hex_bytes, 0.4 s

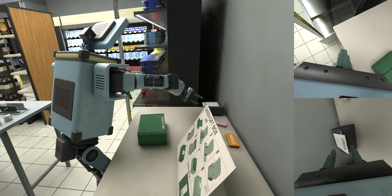R 378 497 1182, 86 49 -15, -49 87 9, 44. L -170 459 1249, 32 91 27, 65 0 -76, 0. Base. Camera 604, -3 35 94, 100 7 0

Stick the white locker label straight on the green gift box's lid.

8017BE979800800800989800800800800800800FFF800800800
